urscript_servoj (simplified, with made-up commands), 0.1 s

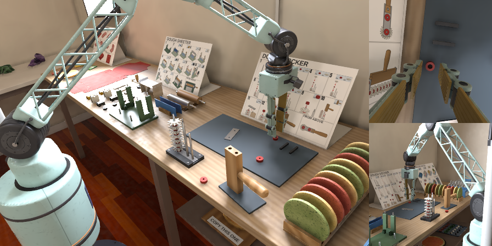R joints 32 46 81 0 53 -121, 796 -470 60, -1 0 -100, -100 1 1, 36. Torso joints 88. Camera -23 -1017 672, 50 71 -50, 76 -63 -13
servoj([0.5505, 0.8110, 1.4202, -0.0012, 0.9177, -2.1112])
rq_move(203)
set_torso([0.088])

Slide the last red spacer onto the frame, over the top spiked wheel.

servoj([0.5501, 0.8082, 1.4269, -0.0012, 0.9068, -2.1106])
